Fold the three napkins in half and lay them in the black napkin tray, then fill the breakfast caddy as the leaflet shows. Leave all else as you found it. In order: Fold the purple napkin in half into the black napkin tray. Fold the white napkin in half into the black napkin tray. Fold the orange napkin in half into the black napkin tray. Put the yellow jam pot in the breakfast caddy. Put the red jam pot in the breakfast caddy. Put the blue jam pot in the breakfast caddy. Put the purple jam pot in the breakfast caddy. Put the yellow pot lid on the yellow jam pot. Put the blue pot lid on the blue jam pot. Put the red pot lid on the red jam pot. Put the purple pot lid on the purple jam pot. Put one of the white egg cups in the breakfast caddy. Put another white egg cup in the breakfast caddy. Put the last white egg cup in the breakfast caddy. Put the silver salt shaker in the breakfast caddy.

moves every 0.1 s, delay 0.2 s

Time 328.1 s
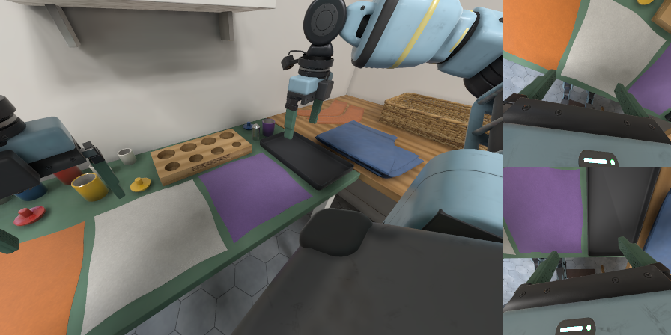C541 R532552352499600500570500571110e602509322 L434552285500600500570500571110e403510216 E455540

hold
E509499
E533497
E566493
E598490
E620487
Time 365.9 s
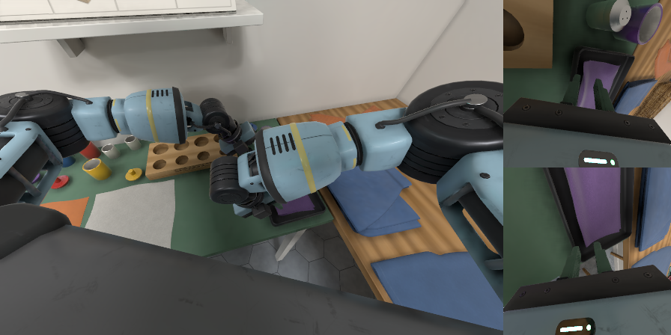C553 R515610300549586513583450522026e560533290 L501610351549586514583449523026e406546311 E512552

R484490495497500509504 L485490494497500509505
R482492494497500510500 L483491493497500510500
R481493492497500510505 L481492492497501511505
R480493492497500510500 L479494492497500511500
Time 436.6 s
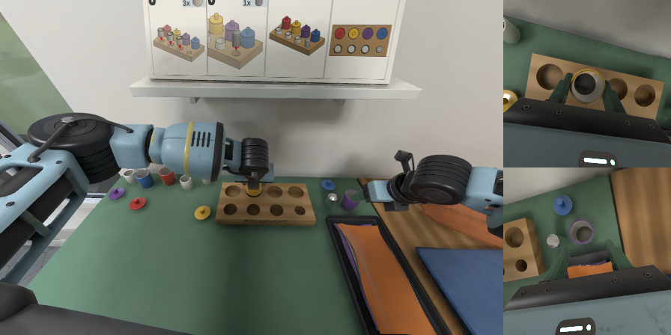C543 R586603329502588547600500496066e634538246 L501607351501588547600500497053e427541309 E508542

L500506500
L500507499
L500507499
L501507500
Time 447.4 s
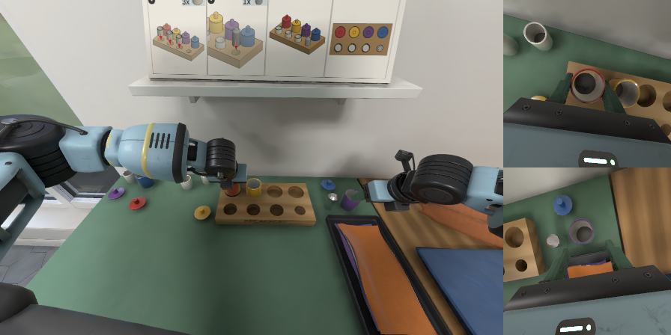C543 R586602329502588547600500496066e634538246 L482608351501588547600500498053e409540305 E508542

L500510499
L500510499
L500506500
hold
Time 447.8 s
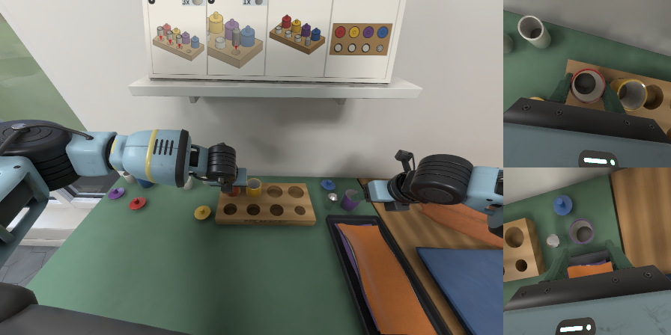C543 R586602329502588547600500496066e634538246 L482612351501588547600500498053e410542305 E508542

hold
L500501500500500500510
L500500500500500500509
hold
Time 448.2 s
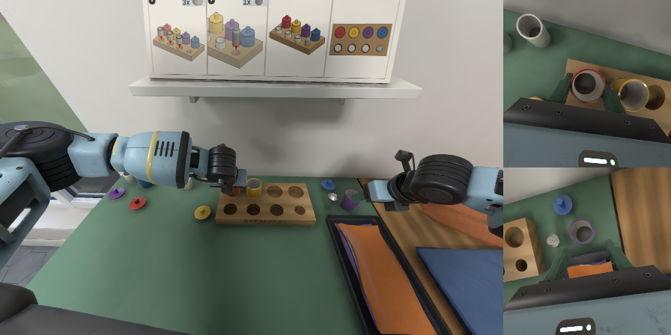C543 R586602329502588547600500496066e634538246 L482612351501588547600500498053e410543306 E508542

hold
hold
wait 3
L500491495e498491499
L500482491
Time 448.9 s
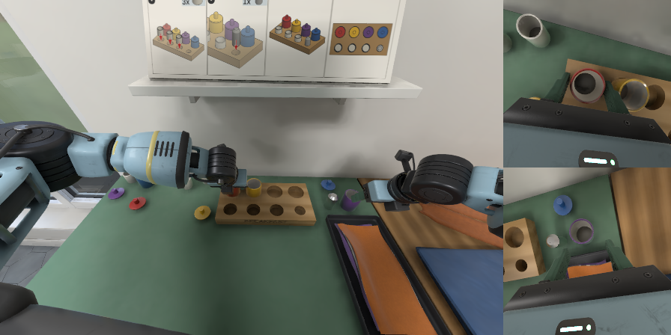C543 R586602329502588547600500496066e634538246 L482612351501588547600500498062e410543306 E508542

L500481490
L499484491
L499487494
L499491496
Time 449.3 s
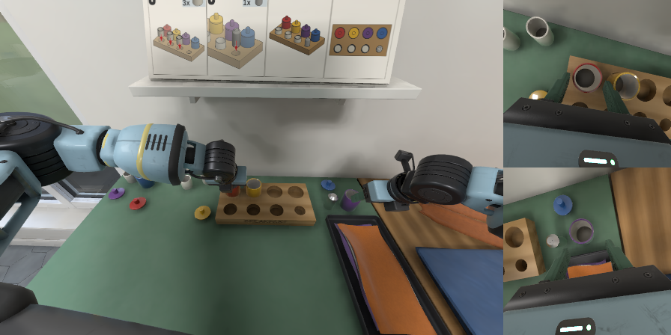C543 R586602329502588547600500496066e634538246 L482606347501588547600500497062e409539305 E508542

L496496498
L491499501
L483501503
L476501503
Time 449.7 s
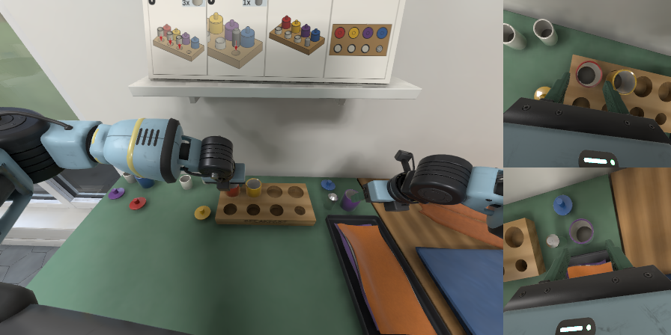C543 R586602329502588547600500496066e634538246 L480602346501588547600500498062e407537304 E508542

L468501504
L463501506500500500503
L459502506
L456502507e467499479
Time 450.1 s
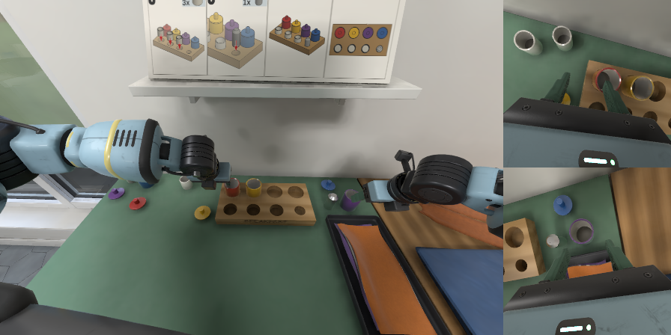C543 R586602329502588547600500496066e634538246 L468603347501588547600500498063e398537301 E508542

L453501507
L452501507
L452502508
L453503508
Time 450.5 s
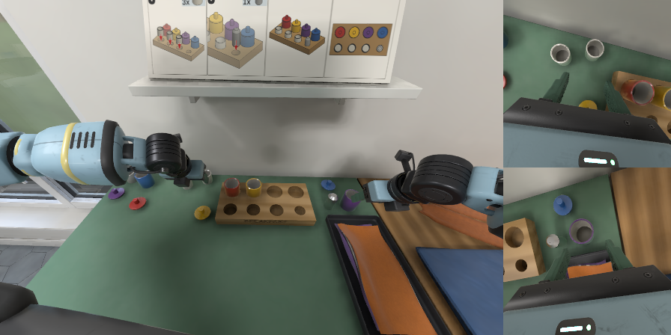C543 R586602329502588547600500496066e634538246 L449603350501588547600500497065e383538291 E508542

L456503508
L459502507e483501480
L462502507e486499482
L463503508
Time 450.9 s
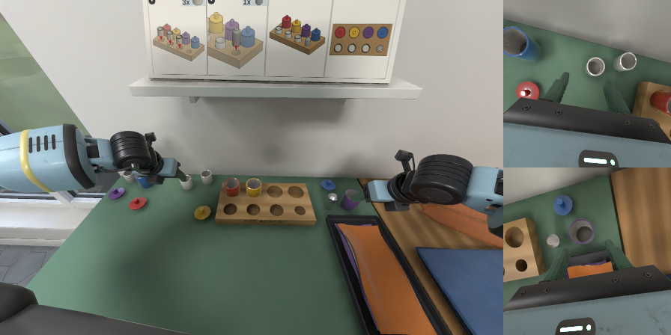C543 R586602329502588547600500496066e634538246 L429605354502588547600500497065e372540280 E508542

L465504509
L465504509
L465504510
L465505510
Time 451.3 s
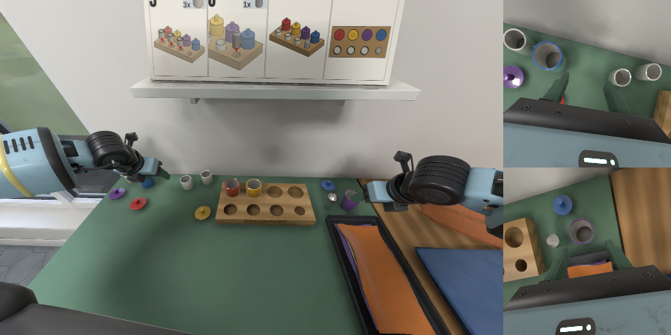C543 R586603330502588547600500496066e634538246 L413607358502588547600500497065e366541273 E508542

L466505511
L468504510
L480503506
hold
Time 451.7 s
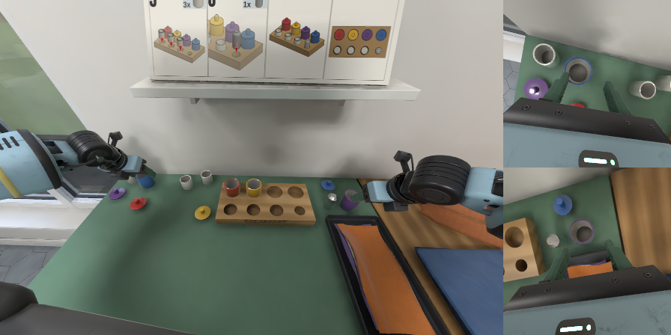C543 R586603330502588547600500496066e634538246 L397609362502588547600500497065e364543270 E508542

hold
hold
hold
hold
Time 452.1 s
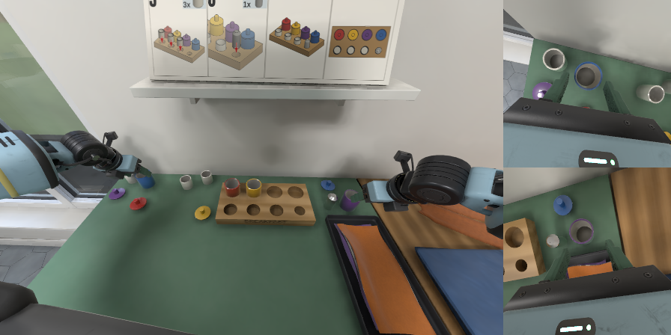C543 R586603330502588547600500496066e634538246 L394609363501588547600500497065e363543269 E508542

hold
Le499505499
Le499509499
Le499511498
Le499509497
Le499510497
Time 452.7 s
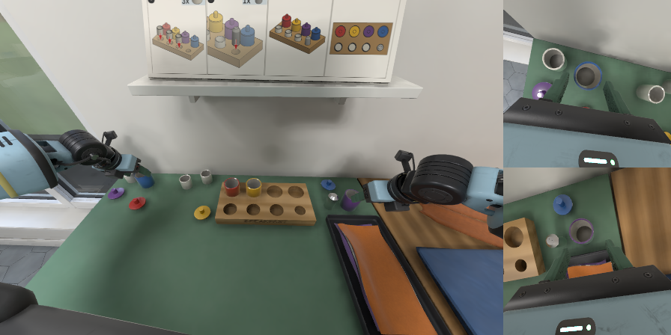C543 R586602329502588547600500496066e634538246 L394608363501588547600500497065e363544268 E508542

L500501500
Le500510499
Le500513498
hold
